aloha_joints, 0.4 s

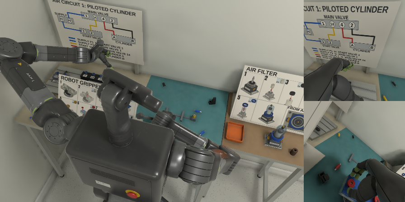R joints 36 24 -70 126 7 -102 72, 343 -38 91, 0 0 -100, 100 1 0, 29, tips 15 25 124, 24 69 126, 6 69 125, -10 40 65, -22 39 59. L joints -41 124 22 111 48 -24 125, 531 303 271, 29 -51 -81, -86 -50 0, 96, tips 15 12 123, 21 -106 124, 4 -106 125, -13 -107 122, -28 -104 102. Torso joints 380. Base. Camera -355 -198 1159, 61 19 -77, 30 -95 0
[-0.723, 2.162, 0.376, 1.934, 0.843, -0.413, 2.177, 1.00, 0.015, 0.012, 0.123, 0.021, -0.106, 0.124, 0.004, -0.106, 0.125, -0.013, -0.107, 0.122, -0.028, -0.104, 0.102, 0.620, 0.427, -1.217, 2.200, 0.125, -1.779, 1.265, 0.30, 0.015, 0.025, 0.124, 0.024, 0.069, 0.126, 0.006, 0.069, 0.125, -0.010, 0.040, 0.065, -0.022, 0.039, 0.059, 0.380, 0.000, 0.000, 0.000]

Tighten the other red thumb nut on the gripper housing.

[-0.720, 2.162, 0.372, 1.933, 0.847, -0.410, 2.174, 1.00, 0.015, 0.012, 0.123, 0.021, -0.106, 0.124, 0.004, -0.106, 0.125, -0.013, -0.107, 0.122, -0.028, -0.104, 0.102, 0.818, 0.703, -1.278, 2.174, 0.684, -1.118, 0.509, 0.30, 0.015, 0.024, 0.124, 0.024, 0.069, 0.126, 0.006, 0.069, 0.125, -0.010, 0.040, 0.066, -0.021, 0.039, 0.060, 0.380, 0.000, 0.000, 0.000]
